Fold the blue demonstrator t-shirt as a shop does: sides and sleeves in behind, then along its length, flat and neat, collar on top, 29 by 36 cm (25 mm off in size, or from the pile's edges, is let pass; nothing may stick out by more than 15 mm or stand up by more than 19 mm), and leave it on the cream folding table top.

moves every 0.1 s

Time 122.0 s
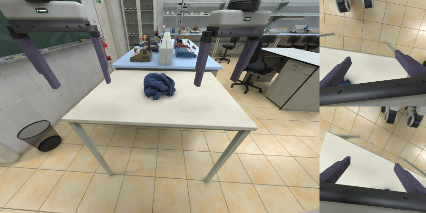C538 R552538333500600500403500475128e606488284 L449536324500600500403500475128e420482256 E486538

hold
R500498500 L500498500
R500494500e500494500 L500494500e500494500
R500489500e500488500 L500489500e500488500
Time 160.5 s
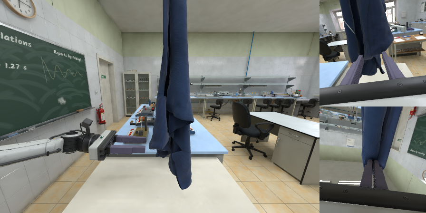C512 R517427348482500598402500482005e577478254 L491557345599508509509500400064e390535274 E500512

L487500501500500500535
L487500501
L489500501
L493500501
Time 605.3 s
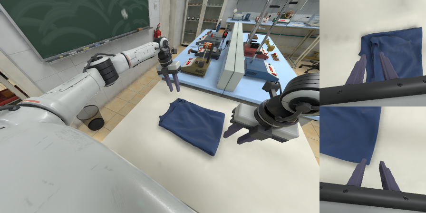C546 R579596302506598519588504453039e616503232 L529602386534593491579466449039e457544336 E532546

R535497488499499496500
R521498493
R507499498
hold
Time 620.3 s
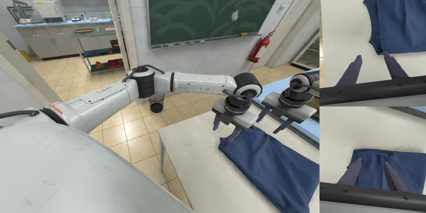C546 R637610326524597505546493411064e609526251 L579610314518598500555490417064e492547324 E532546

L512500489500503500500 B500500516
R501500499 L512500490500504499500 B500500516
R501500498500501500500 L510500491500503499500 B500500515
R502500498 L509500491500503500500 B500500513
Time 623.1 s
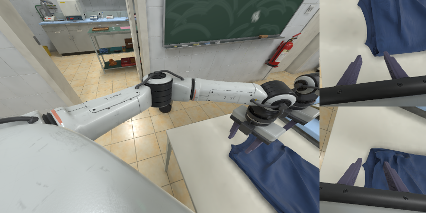C546 R636610327524597506547493412064e611524251 L589610305518598498546490412064e502546314 E530546

E418503
E388504
E369505
E363505
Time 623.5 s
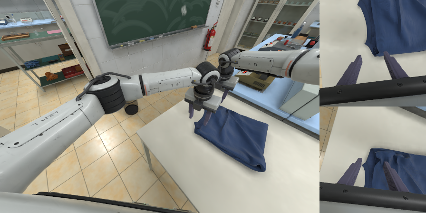C547 R578610376519597516582493443064e590524298 L546610335517598507582490443064e465546303 E502547

E372504
E394503
E427502
hold
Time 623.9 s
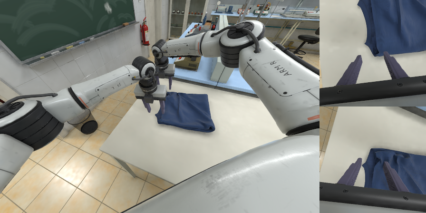C548 R509609393510597523598493484064e554524328 L498609342513598513598490483064e438546279 E477548

hold
hold
hold
hold
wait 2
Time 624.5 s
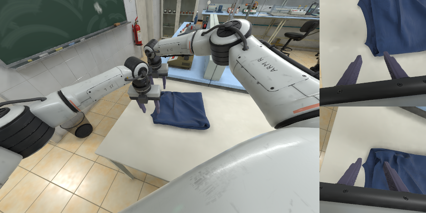C548 R504609393510597523599493487064e551524329 L495609342512598514599490487064e437546277 E475548

R503508500497502500503 L504508501499499500500
R505516501495504500506 L508516502499497500500
R506519501494505501500 L510519502499497501500
R505518501493505501500 L508517502499497501500
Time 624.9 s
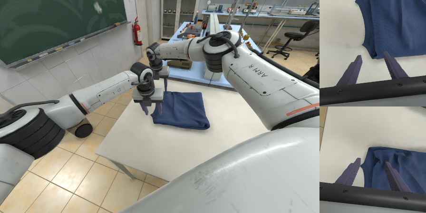C548 R506616394510598515598493482070e548529329 L498616343511599512599490490064e441548277 E475548

R504517500493504501500 L507516501499496501500
R503517500494504500500 L505516501499497500500
R502515500 L503515501500498500500
R500513499499501500503 L501514500
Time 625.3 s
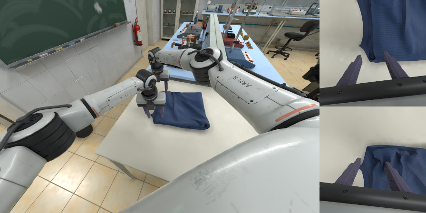C548 R507623394510599507597492478070e541539328 L500623343510599512599491495064e445551277 E475548

R500512501 L500513500
R500513500 L500512500
R500512500 L500512500
R500510500 L500510500
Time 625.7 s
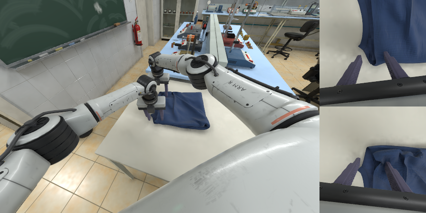C548 R507628394510599507597492477073e539543327 L500628343510599512599491495064e446554277 E475548

R500508500 L500508500
R500506501 L500506501
R500506501 L500505500
R500505500 L500504500
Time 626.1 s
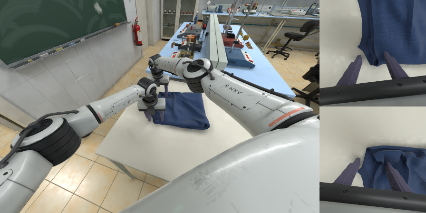C548 R507630394510599507597492477073e537546326 L500630343510599512599490495064e447555276 E475548

R500504500 L500503500
R500503501500500500494 L500502500499500500495
R501503500 L500502500
R502504500500500500489 L501502500500500500491
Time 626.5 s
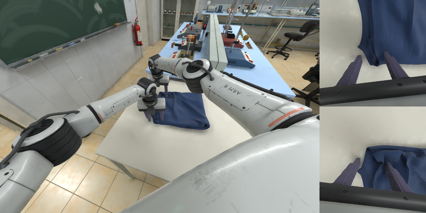C548 R507630394511599507597491477072e536546326 L500630343511599512599490495064e447555276 E475548

R503503500 L502502500
R503503500500500499485 L502502500500501499493
R502504500 L502502500
R502504500500500500494 L502502500500500500496
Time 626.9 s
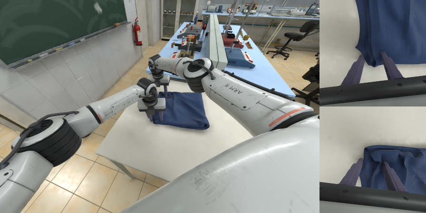C548 R509630394513599507597489477052e537545326 L501630343513598512599488494047e447556276 E475548

R503503500500500500500 L503502500500500500500
R503504500500500500496 L503502500499500499496
R503504499500500499500 L503502500
R503504499500500499495 L502503500499500499496
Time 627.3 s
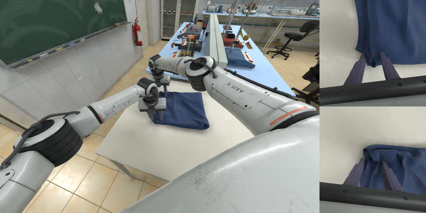C548 R510630393514599507597488477044e539544327 L502630343514598511599487494039e448556276 E475548

R504504500500500499500 L503502500
R503504500500500498495 L502502500499500498496
R503504500 L503502500
R503504500500500499496 L502503500499501498495
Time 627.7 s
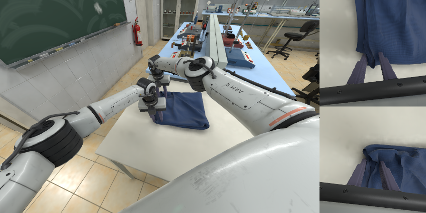C548 R511630393516598508596486477035e538545327 L503630343517598510599484494031e448556276 E475548

R504504499500501499500 L503503500
R503504500500501498497 L502503500499500499500
R502504500500500499490
hold
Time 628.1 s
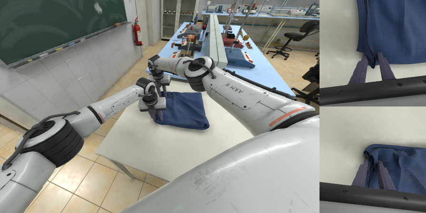C548 R511630393518598508596484477026e538545327 L504630343518598510598482494030e448556276 E475548

R501504500499500500508
R500504500499500500500
hold
L501502500500500500500
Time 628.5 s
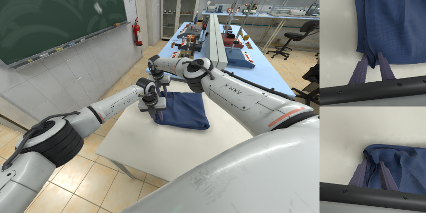C548 R511630393518598507596484477034e537545326 L504630343518598510598482494030e448556276 E475548

R501504500
hold
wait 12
R502504500500500499496 L501503500500500499497
R503503500500500497490 L502502500500500498504
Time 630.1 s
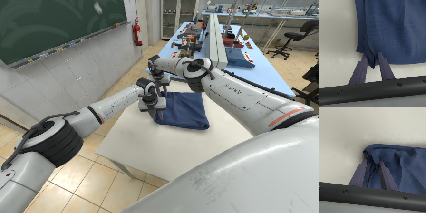C548 R511630393519598507596483477034e537545326 L504630343519598510598481494030e447557276 E475548

R503503500500500496500 L502502500499501498500
R502504499500501497496 L502502500499501498490
R503504500500501497500e486510491 L502502500500500497500
R503504499500500497490e482515489 L502503500500500497493
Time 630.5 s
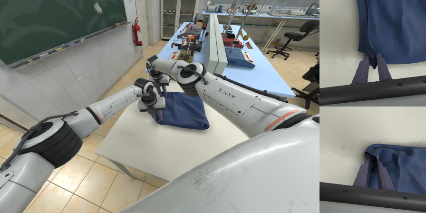C548 R512630393523597507595479476023e531549323 L504630343522597509597478493022e446557276 E475548

R502503499e492509495
R503504499499500499493e503499500 L502503500499500500492
R504504499e508496504 L503503499
R503505499500501500494e508496506 L502503499500500500494
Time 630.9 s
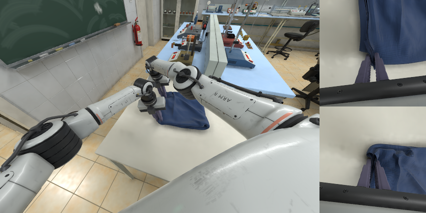C548 R513630393526596507594476476012e530549323 L505630343524597509597476493013e446558276 E475548

R503504500500500500494e506497505 L502504500500500500494
R503504500500500500495e503499503 L501504500500500500495
Re502501502 L501504500499500500495
Re502501502 L500505500499500500495
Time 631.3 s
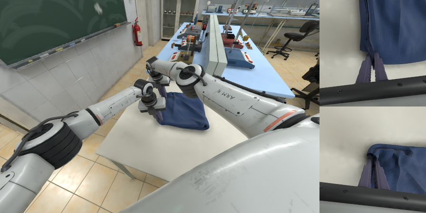C548 R514631392526596507594477476009e532549324 L506631343525596509597476493011e447558276 E475548

hold
Re502501502 L500504500
R502501501 L500501500500500502500
R502497501500500501500 L500498500
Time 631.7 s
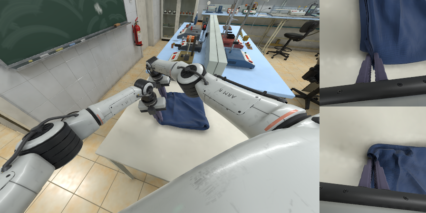C548 R514630392526596507594476476008e533548324 L506630343524597509597476493010e447558276 E475548

R502494500501500502500 L501495500500500502500
R503492500501500503500 L501492500501500503500
R502490500501499503500 L501490499501500503500
R501487499 L501488499500499502500
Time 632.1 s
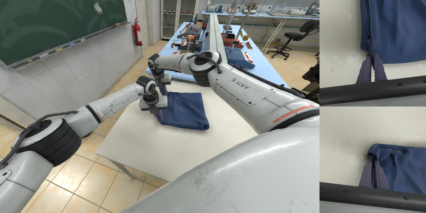C548 R515628392523597509595480476007e543540328 L506627343521597511598480493009e447555276 E475548

R501485499501500502500 L501486500500499502500
R502487499501500502500 L502486500501500502500
R502492500 L502491499
hold
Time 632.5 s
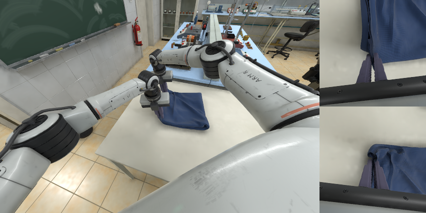C548 R515622392520597510596483476007e548534330 L507622342518598512598483493009e447552277 E475548

hold
hold
hold
R500498500 L500498500
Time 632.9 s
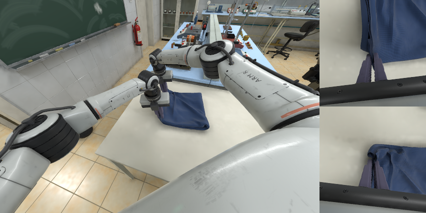C548 R515622392520597510596483476007e548535330 L507622342518598512598483493009e447552277 E475548

R500489500 L500488500
R501478500501499501500 L500477500501501501500
R501472499 L500472499501502501500
R501471499501499501500e509478499 L500471498501502500500
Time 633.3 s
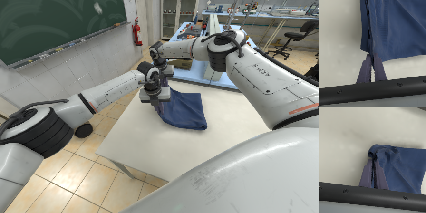C548 R515612392519597512596484477007e551529330 L507612342518598513598483491009e445548278 E475548

R500472500501499501500 L499471499501501500500
R500471500 L499471500501501500500
R499470500501499501500 L500469499501502501500
R499468500501499501500 L500467499501502501500
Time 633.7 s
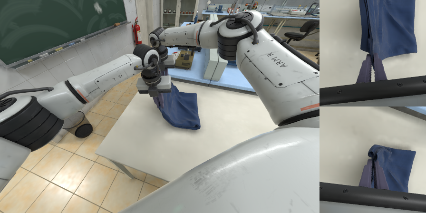C548 R515598392517597514597486478007e554520329 L507598342517597514598484489009e444541278 E475548

R499467499501499501500 L500466499501502500500
R499466500 L499465500502502500500
R499466500501499501500 L498465500
R498467500 L499466499501501500500
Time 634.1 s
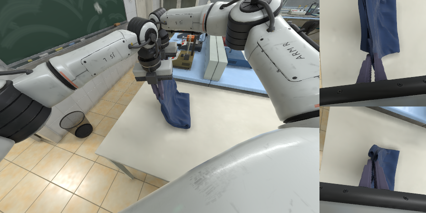C548 R515583392516598516597488479007e556513328 L506582342517597516598485486009e443533278 E475548

R499468500501500501500 L499467500502502500500
R498469501501499501500 L499468500502502500500
R499472500501499501500 L498471500
R499475500 L499475500501501501500
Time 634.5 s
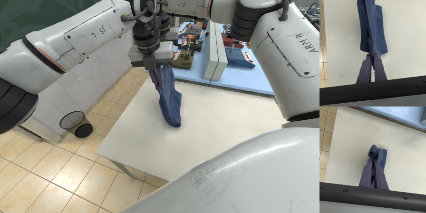C548 R514570392514598517597490480007e556508326 L506569342518597518598485484009e444525278 E475548

R499477500501499501500 L499477499501502501500
R498478500 L499477499
R499478500 L498478500501501500500
R499479500501499500500 L498479500501501500500
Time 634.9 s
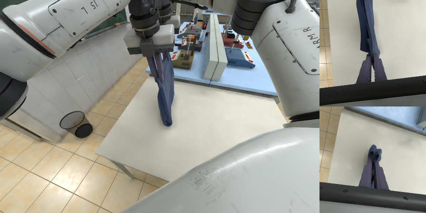C548 R514561392513598518598491481007e555504324 L505559342517597519597486482009e445519277 E475548

R498479500 L499479500501501500500
R499481500 L499481500501501500500
R499489500 L499489500
R499497500501500500500 L500496500
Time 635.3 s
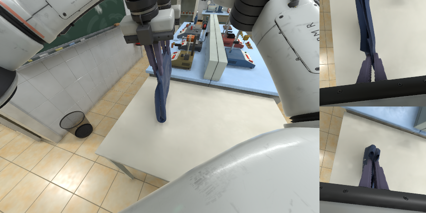C548 R513554391513597518598491481007e553502323 L505553342517596520597486481009e446515276 E475548

R500500500
hold
hold
B500500499
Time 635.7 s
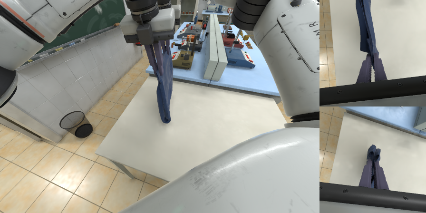C548 R513554391513597519598491481007e554501323 L505553342517596520597486481009e447515276 E475548

B500500493
B500500482
R501500500500500501500 B500500470
R502500500 L502500500 B500500459
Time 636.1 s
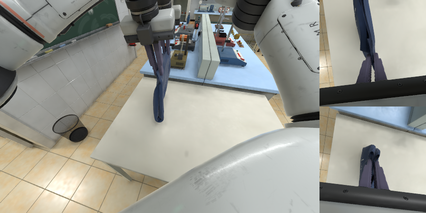C548 R513554391512597519598491481007e554501323 L505553342518596520597486481009e447515276 E475548

R502500500 B500500450
L501500500500501500500 B500500441
R501499500 B500500434
B500500428
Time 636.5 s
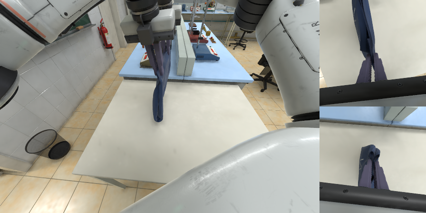C548 R514554391512597519598492482007e555501323 L505553342518597519597486480009e447515276 E475548

L501499499 B500500425
R501500500 L501499499 B500500424
B500500424
B500500426
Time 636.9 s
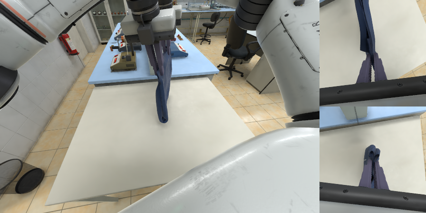C548 R514554391512597519598492482007e552501324 L505553342518597519597486480009e445515274 E475548

B500500430
B500500436
B500500444
R499499500 B500500453
